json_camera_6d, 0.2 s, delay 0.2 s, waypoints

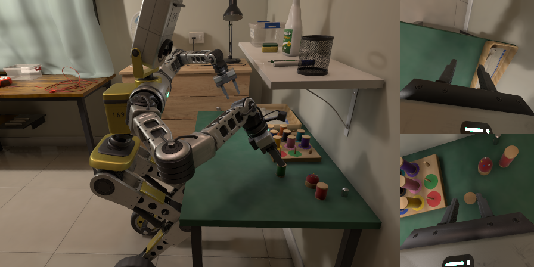R 254 81 842, 60 74 32, -4 42 -91, 42. L 169 -203 1344, 45 82 35, 89 -38 -24, 49. Base. Camera 1212, -3 -91 -42
{"right": {"position": [0.254, 0.081, 0.842], "rotation": [0.800, -0.529, -0.283, -0.040, 0.424, -0.905], "gripper": 0.042}, "left": {"position": [0.169, -0.203, 1.344], "rotation": [0.062, -0.420, 0.906, 0.892, -0.384, -0.239], "gripper": 0.049}, "base": [0.000, 0.000, 0.000]}

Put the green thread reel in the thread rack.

{"right": {"position": [0.265, 0.110, 0.848], "rotation": [0.800, -0.542, -0.258, -0.014, 0.413, -0.911], "gripper": 0.042}, "left": {"position": [0.169, -0.203, 1.344], "rotation": [0.062, -0.421, 0.905, 0.889, -0.389, -0.241], "gripper": 0.049}, "base": [0.000, 0.000, 0.000]}
